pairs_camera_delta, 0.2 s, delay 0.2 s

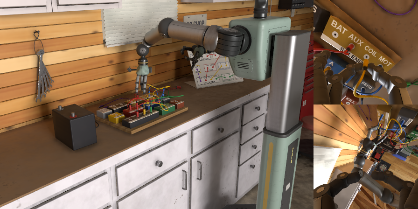R 167 -313 1999, -88 30 -35, 46 72 -52, 19, tips 0 -19 129, 23 102 129, 0 18 130, -23 103 129. L -81 -98 1922, 1 96 27, 19 -27 94, 5, tips 0 11 144, 23 -78 145, 0 -11 146, -23 -78 145. Base. Camera 658, -2 -94 -33

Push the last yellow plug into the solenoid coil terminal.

R: position x=+0 y=+0 z=+0 grip=+1 thumb thumb_x=+0 thumb_y=+0 thumb_z=+0 index index_x=+0 index_y=-1 index_z=+1 middle middle_x=+0 middle_y=+0 middle_z=+0 ring ring_x=+0 ring_y=+0 ring_z=+0 | L: position x=+1 y=+9 z=+3 rotation rx=+0.1 ry=-0.1 rz=+0.3 grip=-5 thumb thumb_x=+0 thumb_y=-21 thumb_z=-12 index index_x=+0 index_y=+0 index_z=+0 middle middle_x=+0 middle_y=+35 middle_z=-23 | base forward=+0 left=+0 turn_left=+0.0
